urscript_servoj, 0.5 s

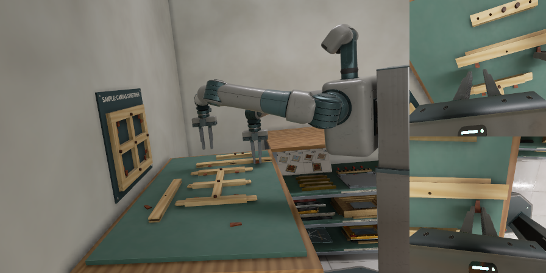R joints 89 18 -94 107 87 -86 151, 532 -1 876, 0 1 -100, -88 -48 0, 19. L joints 106 16 -113 62 -67 81 159, 756 132 973, 0 -1 -100, -88 -48 1, 33. Torso joints 654. Base. Camera -336 1301 1314, 68 -72 -17, -74 -67 -12
servoj([1.5514, 0.3087, -1.6339, 1.8617, 1.5261, -1.5040, 2.6280]) # right
rq_move(217) # right
servoj([1.8486, 0.2800, -1.9735, 1.0748, -1.1750, 1.4201, 2.7773]) # left
rq_move(189) # left
set_torso([0.654])
set_base([0.000, 0.000, 0.0000])

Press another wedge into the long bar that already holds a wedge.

servoj([1.5474, 0.3306, -1.6354, 1.8538, 1.5207, -1.5010, 2.5991]) # right
rq_move(255) # right
set_base([0.000, 0.000, -0.0004])
